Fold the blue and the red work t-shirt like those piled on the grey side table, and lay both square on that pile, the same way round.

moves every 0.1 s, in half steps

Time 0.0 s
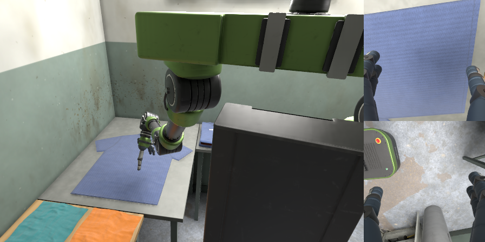C527 R597693483500600500536500593126t500425646i512574647m488574647e606611417 L452693507500600500463500407126t500575645i512426647m488426647e486622442

R501498496 L501498496
R502500501503496503500 L510498501502504499500
R504502507510488507500 L524498505503512497500
R507504512518482509500 L537498510505520495500
R508506515521478512500 L545498511506526493500
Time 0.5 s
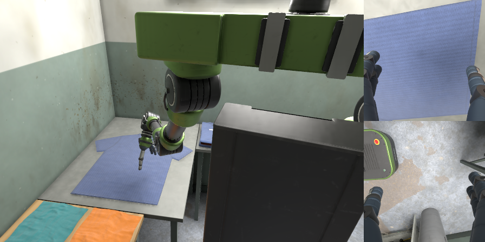C527 R597694485497600504532497595126t500425646i512574647m488574647e607612416 L454694508501600501459502409126t500575645i512426647m488426647e488623442

R508506515523476513500 L549498510507528491500
R510504515524474511500 L551498510507530491500
R508502515524472511500 L553498511507530491500
R511502513524470511500 L556498509507532491500
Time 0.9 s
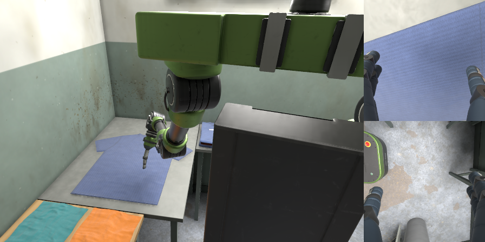C527 R598695488490598515520487597126t500425646i512574647m488574647e608616412 L462694510506600504445507416126t500575645i512426647m488426647e491625439

R509500511524468511500 L558498508507532491500
R509498511526468510500 L560496507506534493500
R510496509526466510500 L561496505506536493500
R510494507527464508500 L562494503506536493500
